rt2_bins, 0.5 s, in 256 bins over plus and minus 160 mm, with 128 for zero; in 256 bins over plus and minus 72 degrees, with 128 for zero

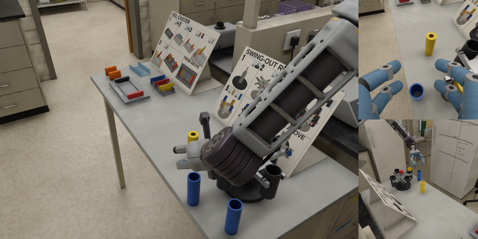R 844 58 184, 31 -70 -65, -91 -41 1, 51, tips 18 -33 147, 18 34 147, -18 33 146, -18 -34 147. Base. Camera 792 602 680, 14 -80 -58, -99 -17 0

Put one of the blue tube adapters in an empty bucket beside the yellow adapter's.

0 131 129 123 128 128 122 152 128 128 128 128 128 128 128 128 128 128 128 128 128 128 128
